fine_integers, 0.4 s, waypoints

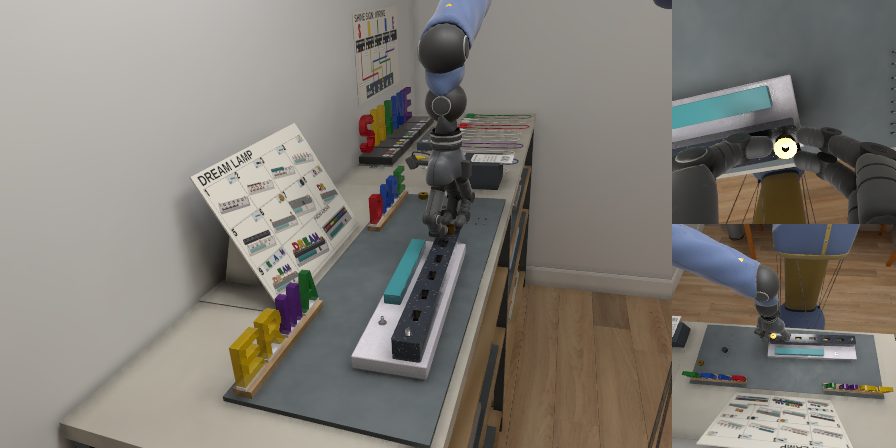R 568 -163 935, -1 0 -100, -25 -97 0, 25, tips 0 -24 159, 15 23 161, -15 23 160. Base. Camera 372 836 1392, 37 -84 -39, -92 -37 -9
56790,-16332,93533,-31153,3900,94,2470,0,-2436,15862,1517,2309,16066,-1517,2259,15981,0,0,0

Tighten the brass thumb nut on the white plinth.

56571,-16360,93570,-30176,-8534,50,2479,0,-2466,15870,1517,2235,16052,-1517,2216,15973,4,4,0
